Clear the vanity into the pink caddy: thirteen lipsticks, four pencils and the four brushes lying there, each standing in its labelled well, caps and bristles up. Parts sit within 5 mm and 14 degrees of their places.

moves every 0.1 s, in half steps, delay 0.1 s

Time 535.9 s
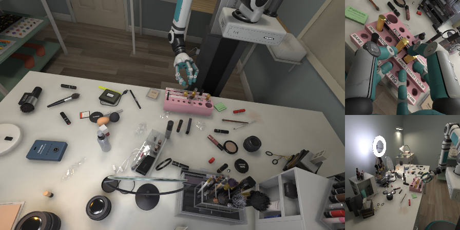C553 R541637408535552422408533481040t500472647i527491646m517523646r483523647l473491646e541507463

R385504493563482520500t500501500i499500500m499499500r501499500l501500500
R384508478562490521500t500503499i497501499m498498499r502497499l503501499
R388514463556496519500t500501500i500500501m500500501r500499500l501500500
R396524452552504517500t500501499i498501499m499499499r501498499l502501499
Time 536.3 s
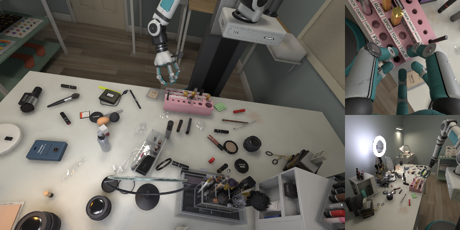C553 R513641404532586461405528485034t500475646i525492646m515520646r485520646l475492646e547503453

R405530443548510519500t500504499i494502498m497495498r504495498l506502498
R411528435545514524500t500499501i500500501m500501501r499501501l500500501
R415526433540516527500i502499501
R427520437528516529500
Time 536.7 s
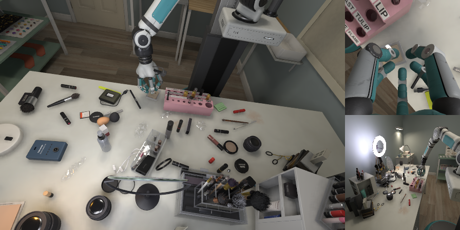C553 R493646393517598488401517500032t500475646i523493646m514519646r486519646l477493646e546513442

R441516445520514527500
R462516461511510518500r500501500
R481518476
R494512491500502503500
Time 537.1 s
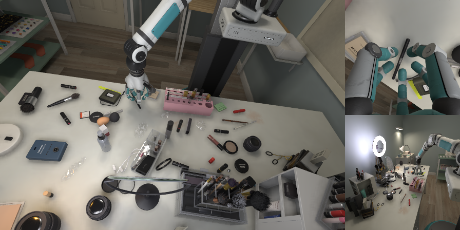C553 R480651382500600500401500510036t500474647i525492646m515521647r485521647l475492647e546527432

hold
R504500501500500500500
hold
R503498502
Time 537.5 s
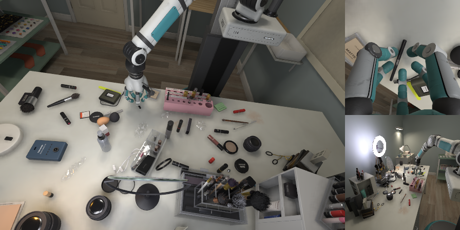C553 R480651382500600500401500511036t500474647i525492646m515521647r485521647l475492647e546528431

R502500504
R498518503
R494536505500498500500
R496544505
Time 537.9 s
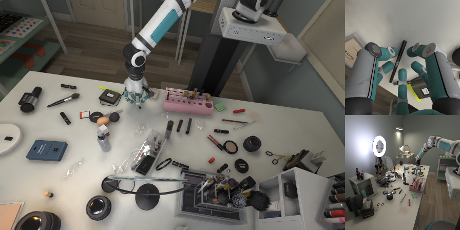C553 R480654382500600500401500511036t500474647i525492646m515521647r485521647l475492647e546530431

R500542503
R502524501
R502506501
Rt500503500i497501500m499497500r502498500l503501500
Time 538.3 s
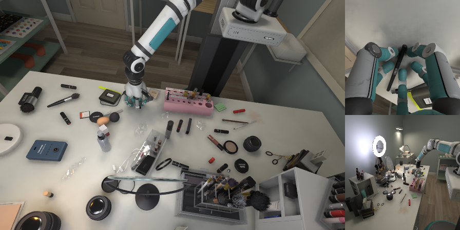C553 R479661382500600500400500510036t500474647i525492646m515521646r485521646l475492647e544536430

Rt500507500i494502500m497495500r504495500l507502500
Rt500510500i491503500m495492500r506492500l510503500
Rt500511500i490503500m494491500r507491500l511504500
Rt500501499i497501499m498498499r502498499l503501499
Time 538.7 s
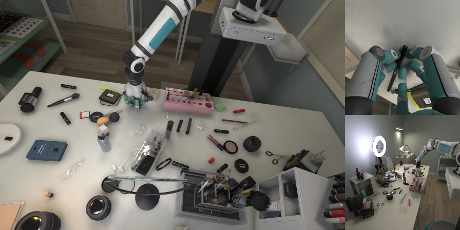C553 R479661382500600500401500510022t500481647i519494647m511515647r489516647l482494647e544536431

Rt500502497i494501496m497496496r502496496l505502496
Rr500496496
R503506502t500506498i492501497m497495498r502494498l507502497
Ri494499498m498497499r501495499
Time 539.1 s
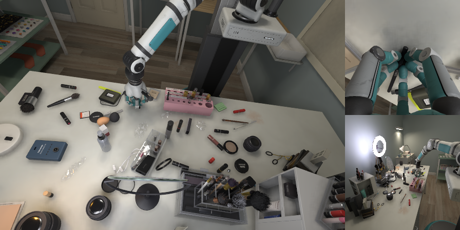C553 R479661382500600500401500510015t500483645i516496645m508511643r492513644l485495645e544537430

hold
hold
R503486502
R503466502i494498498r500495498l505503497
R513446500t500504498l504504497
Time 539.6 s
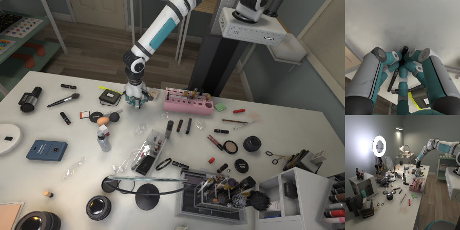C553 R479659382500600500401500510010t500486645i515497645m506509643r493512645l487494645e545534431

R528434499498500499500
R550426500490496490500r500495498l505504497
R570418503479490482500t500504498i493498497m498498499r500493497l506505496
R578412506471488478500t500505498i492498497m498497498r501492497l507505496
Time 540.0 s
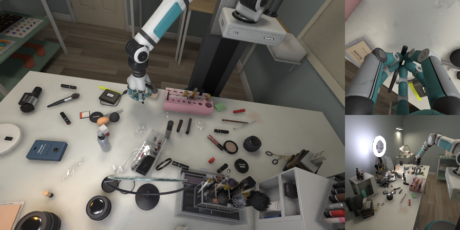C553 R485647382503600497400503509010t500486645i514497645m506509643r493513645l487495645e548522432

R581410506465488476500
R588418503460488473500l508506496
R596432505457488470500m498497498r500492496l508506495
R606452502454490465500t500505497
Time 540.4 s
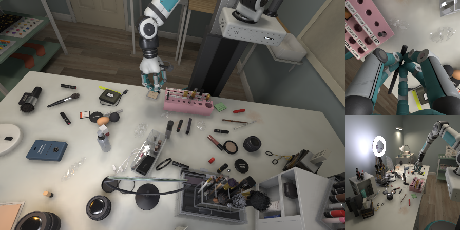C553 R504628382521594473402521497008t500487645i513497645m506508642r493512645l487495645e554502442

R612468497451494458500m498497499l508507495
R611478489448498453500
R605482484445504451500
R580480483442510457500
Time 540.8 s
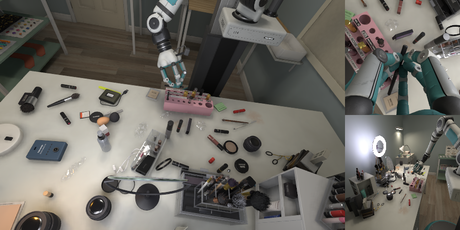C553 R528620380547569445412544481008t500487645i514497645m505507643r493512645l487495645e554498447

R552482487448514466500
R526494495463512480500i492497496r499491497l507508495
R509508502478508489500
R500508503491504496500i492501496r503493496l508504495
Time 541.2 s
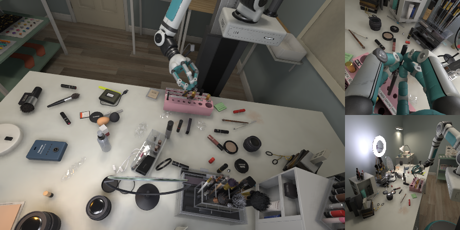C553 R541616377554532422423556469007t500487645i514497645m505507643r493512645l487495645e548505447

hold
hold
hold
hold
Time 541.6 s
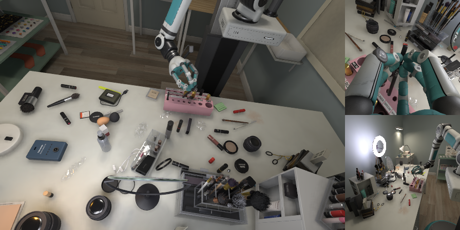C553 R541617377553528420423556469007t500487645i513498645m505507643r494512645l488494645e546508447

hold
R503500502
hold
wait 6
R502498501497514498500
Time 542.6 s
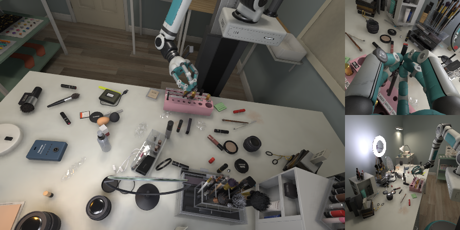C553 R541617377553528420424556469007t500487645i513498645m505507643r494512645l488494645e546508447

R500498503495530494500
R500500503495534494500
R499502502495532494500
R499506502497520498500
